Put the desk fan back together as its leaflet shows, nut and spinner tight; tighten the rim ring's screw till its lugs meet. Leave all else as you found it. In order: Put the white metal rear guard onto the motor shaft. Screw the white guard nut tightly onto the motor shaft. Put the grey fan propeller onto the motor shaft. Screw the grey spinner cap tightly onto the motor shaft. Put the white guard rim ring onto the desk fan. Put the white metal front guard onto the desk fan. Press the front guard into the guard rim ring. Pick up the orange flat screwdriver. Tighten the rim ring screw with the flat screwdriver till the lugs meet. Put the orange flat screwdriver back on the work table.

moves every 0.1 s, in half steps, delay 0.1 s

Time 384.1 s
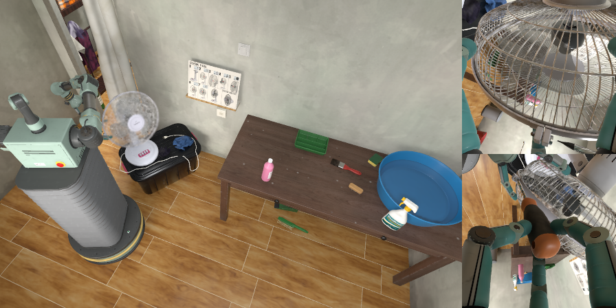C553 R273845596545589509549467581026t500482645i519513646m481511646e311765571 L289902600587522545476438575142t500589642i572458644m421453641e205866515

R513488494476388525500t503519490e621544524
R512492496476386525500t503519490e622566521
R512494496476384525500t503519490i456484467m544484465
R511494498476384525500t503519490
R513494500476384525500t503519490
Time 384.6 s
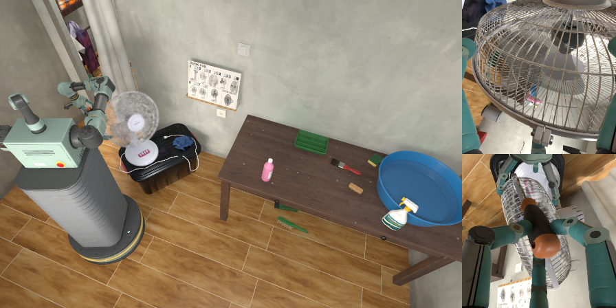C553 R274844596516597517479486597026t500482645i519513646m481511646e335777575 L289902600587522545476438575142t500589642i572458644m421453641e205866515

R514496503476384525500t503519490
R513496505476384525500t503519490e561588490
R511498506476382525500t503519490e540584489
R508498507476382525500t503519490e516574491
R508500507476382525500t503519490e494564494
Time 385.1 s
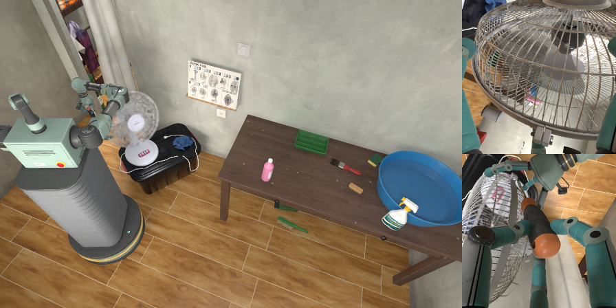C553 R275844597489599501415490551026t500482645i519513646m481511646e348793573 L289902600587522545476438575142t500589642i572458644m421453641e205867515

R506502506476382525500t503519490
R504506506476382525500t503519489i456483466
R502506507476382525500t503519489
R498506506476384525500t503519489
R496504505476388525500t503519489
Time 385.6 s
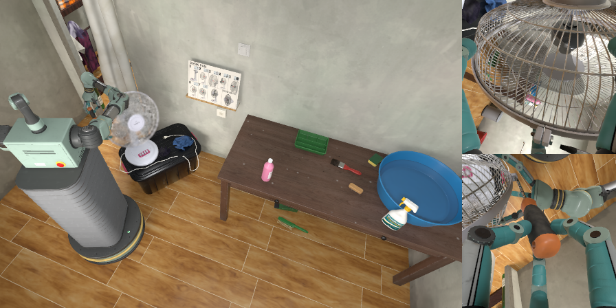C553 R276845598484594470406476474026t500482645i519513646m481511646e339800573 L289902600587522545476438575142t500589642i572458644m421453641e205866515

R497504503482416519500t503519490
R500502500t503519490
Rt503519490i457483466
Rt503519489
R503498497t503519489
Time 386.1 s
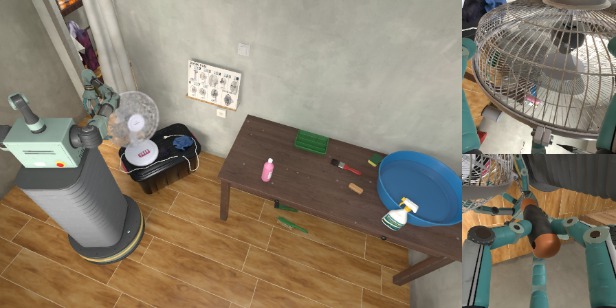C553 R276846598492589455429463440026t500482645i519513646m481511646e330799574 L289902600587522545476438575142t500589642i572458644m421453641e205866515

Rt503519490
Rt503519490
Rt503519490
Rt502520490
Rt502520490
Rt502520489
Rt503520489
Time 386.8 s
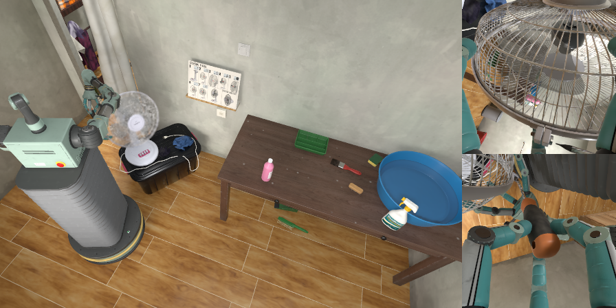C553 R276846598492589455429463440026t500482645i519513646m481511646e330799574 L289902600587522545476438575142t500589642i572458644m421453641e205866515

Rt502520489
Rt502520489
R501498496499500502500t502520489i457482466
R503500497t502520489
R505502498501500503500t502520489
R505502498501500503500t502520489
R503502497t502520489
Rt502520489
R501500498t502520489
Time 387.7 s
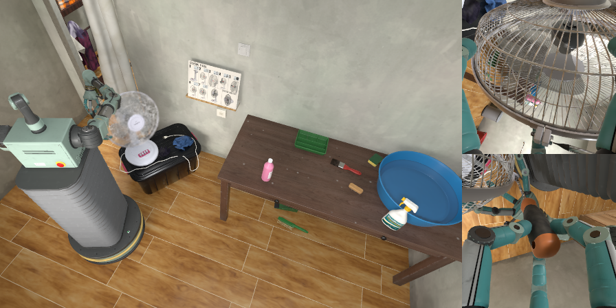C553 R276847598490589455430462440026t500482645i519513646m482511646e331801574 L289902600587522545476438575142t500589642i572458644m421453641e205866515

R501500498t502520489
R501500496t502520490m543484466
Rt502520489
Rt502520489
R503500497t502520489
Rt502520489
Rt502520489
Rt502520489
Rt502520489
R501498496t502520489m543485466
R501496498t502520489
Rt502520489
R503494499t502520489
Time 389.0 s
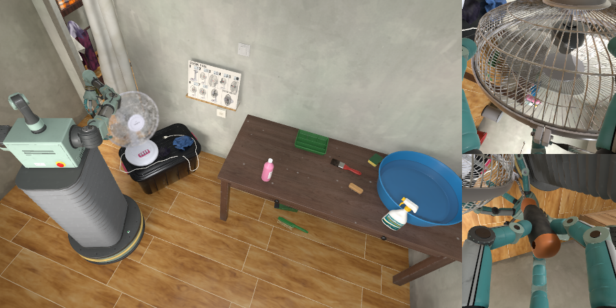C553 R276847598490589455430462440026t500482645i519513646m482511646e331801574 L289902600587522545476438575142t500589642i572458644m421453641e205866515

Rt502520489
Rt502520489
Rt502520489
Rt502520489
Rt502520489
Rt502520489
Rt502520489
Rt502520489
Rt502520489
Rt502520489
Rt502520489
Rt502520489
R503498497t502520489i457482466
R503500497501500498500t502520489
Rt502520489
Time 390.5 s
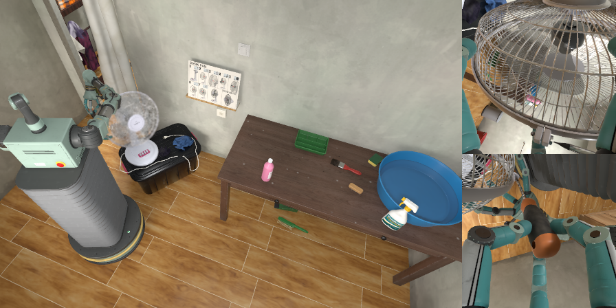C553 R277847598491589455430462440026t500482645i519513646m482511646e331801574 L289902600587522545476438575142t500589642i572458644m421453641e205866515

R501502496t502520489
Rt502520489
R501502496t502520489
Rt502520489
R504502495t502520489
Rt502520489
Rt502520489
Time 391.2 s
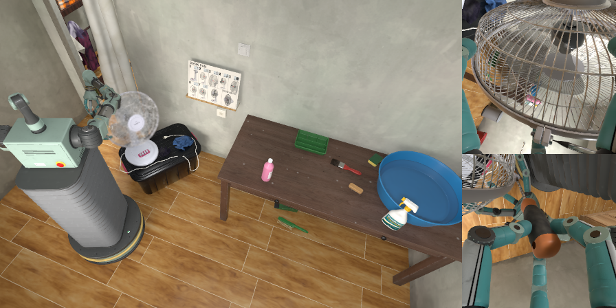C553 R277847598491589455430463440026t500482645i519513646m482512646e331801574 L289902600587522545476438575142t500589642i572458644m421453641e205866515

Rt502520489
Rt502520489
Rt502520489
Rt502520489
Rt502520489
Rt502520489
Rt502520489
R503500499t502520489i457481466
R503498499t502520489
R501498498t502520489
Rt502520489
Rt502520489
R501498496499500502500t502520489
Rt502520489
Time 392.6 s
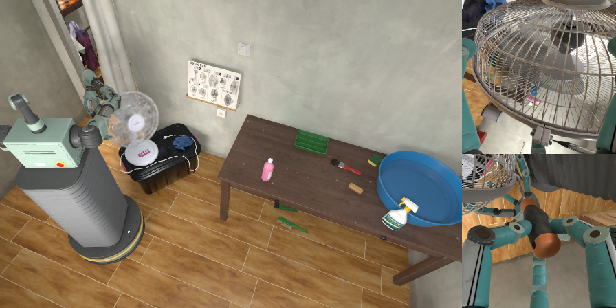C553 R277847598491589455430463440026t500482645i519513646m482512646e331801574 L289902600587522545476438575142t500589642i572458644m422453641e205866515

Rt502520489
Rt502520489
Rt502520489
Rt502520489
Rt502520489
Rt502520489
Rt502520489
Rt502520489
Rt502520489
R501496498t502520489
R501494498501500498500t502520489
Rt502520489
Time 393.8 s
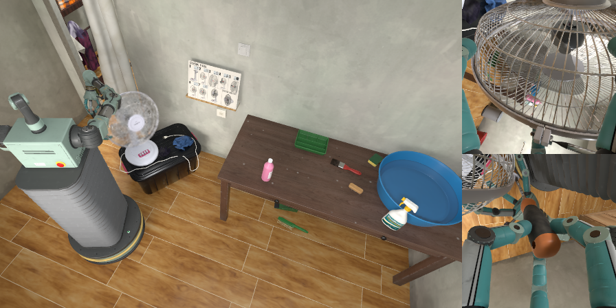C553 R277847598491589455430462440026t500482645i519512646m482512646e331801574 L289902600587522545476438575142t500589642i572458644m422453641e205866515

Rt502520489
R501498496t502520489
R501500496t502520489
Rt502520489
Rt502520489
Rt502520489
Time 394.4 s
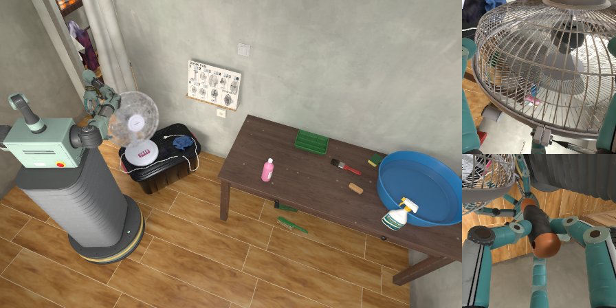C553 R277847598491589455430463440026t500482645i519512646m482512646e331801574 L289902600587522545476438575142t500589642i572458644m422453641e205866515

Rt502520489
R501498496t502520489
Rt502520489
Rt502520489
Rt502520489
Rt502520489
Rt502520489
Rt502520489
Rt502520489
Rt502520489
R501498498501506498500t502520489
R501498496506524496500t502520489e516512497
R503496492510544491500t502520489
R503496491512556490500t502520489
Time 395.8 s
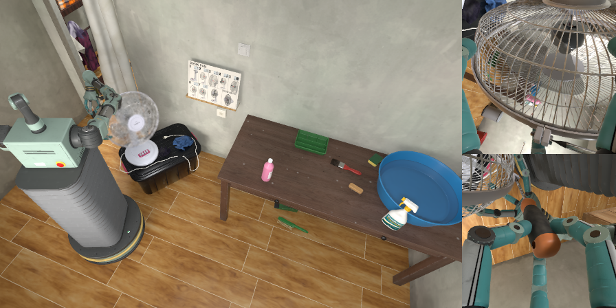C553 R277847598489590458423466447026t500482645i519512646m482512646e334802573 L289902600587522545476438575142t500589642i572458644m422453641e205866515

R503494491513560488500t502520489
R501494492513562488500t502520489i456483466m542483466
R501494492513562488500t503520489
R500494494513562488500t503520489
R498494493513562488500t503520489e529494498
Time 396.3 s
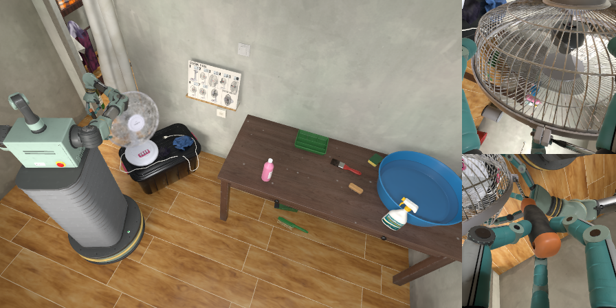C553 R277847597482595474404477483026t500482645i521511646m483513646e344802572 L289902600587522545476438575142t500589642i572458644m422453641e205866515

R496492492513562488500t503520489i455485466m541481466
R496492492513562488500t503520489
R496492492513562488500t503520489
R498492493515562488500t503520489
R498492493515564488500t503520489e506482502
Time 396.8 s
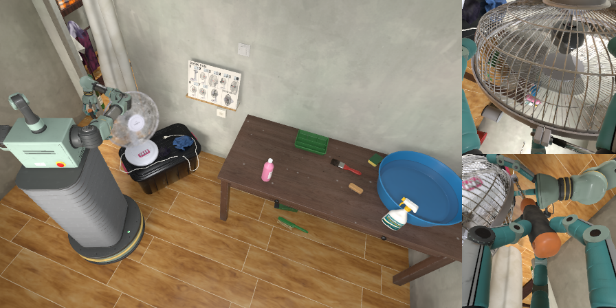C553 R276847596484598490404486524026t500482645i521511646m483513646e349799572 L289902600587522545476438575142t500589642i572458644m422453641e205866515

R496492492515564488500t503520489
R496494492513564488500t503520489m541481465
R496494494513562488500t503520489i454486466m541480465
R496494494513562488500t503520489
R494494494514562486500t503520489
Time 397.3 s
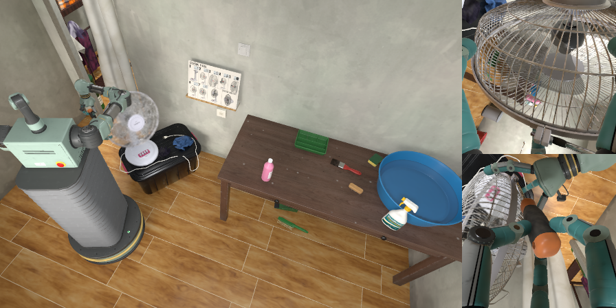C553 R276847596492600505422490562026t500482645i521511646m483513646e348793573 L289902600587522545476438575142t500589642i572458644m422453641e205866515

R494494494514562486500t503520489
R495494496514562486500t503520489
R495494496515562488500t503520489
R495494496515564488500t503520489i454487466m541480465e451460506
R495494496515564488500t503520490
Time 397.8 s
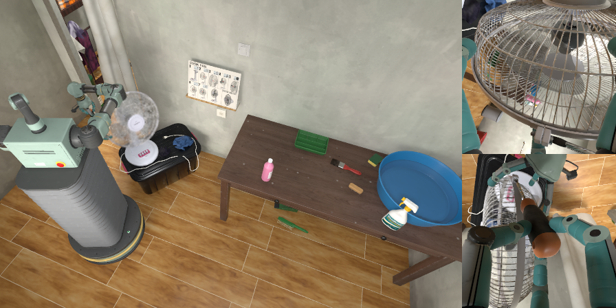C553 R275847595506599515455489589026t500482645i520511646m483513646e340783575 L289902600587522545476438575142t500589642i572458644m422453641e205866515

R494494498514564486500t503520490m541479465
R494494498514562486500t503520490
R494496498514562486500t503520489
R494496500515562488500t503521489
R496496501515564488500t503521489
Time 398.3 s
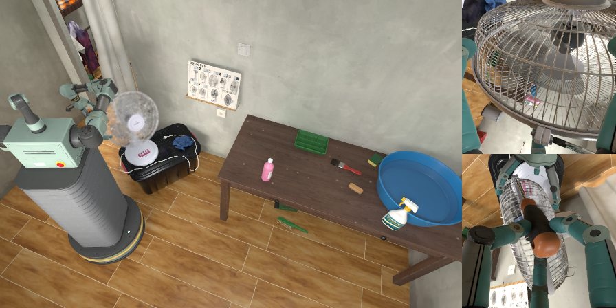C553 R274847595524595518496483598026t500481645i520511646m483512646e328774575 L289902600587522545476438575142t500589642i572458644m422453641e205866515

R496496501515562488500t503520489e437474492
R496496501514562486500t503520489i454488466
R496496501514562486500t503521489
R496496501514562486500t503520489
R496496501515562486500t503520489m541479464
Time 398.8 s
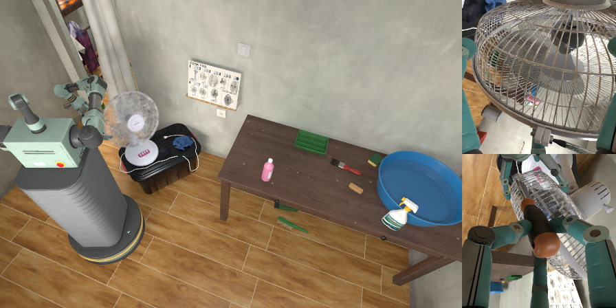C553 R274847596540591512536472589026t500481645i520511646m483512646e314769573 L289902600587522545476438575142t500589642i572458644m422453641e205866515

R497496501515562486500t503520489
R497496501515562488500t503520489i453488466
R499494502512556490500t503520489
R500494500509538493500t503520489
R500494500t503520489m541479464
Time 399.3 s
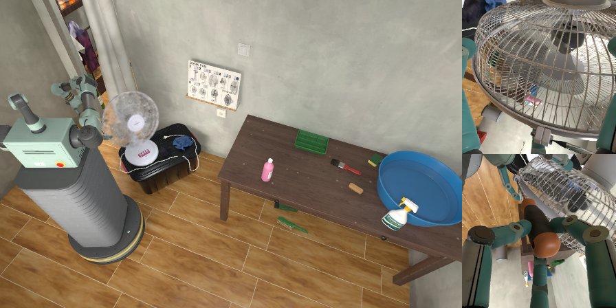C553 R273848596550587503563462567026t500481645i520511646m483512646e304767570 L289902600587522545476438575142t500589642i572458644m422453641e205866515

Rt503520489
Rt503520489
Rt503520489
Rt503520489
Rt503520489m541478464
Rt503520489
Rt503520489
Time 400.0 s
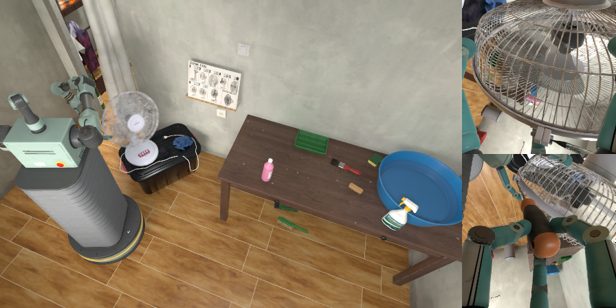C553 R273848596551586501566460564026t500481645i520511646m482512646e302767569 L289902600587522545476438575142t500589642i572458644m422453641e205866515

Rt503520489
Rt503520489i453489466
R501494496499488504500t503520489e515506505
R504494495495470507500t503520489
R504492495494466506500t503520489
R503490497t503520489i454486465m542480464
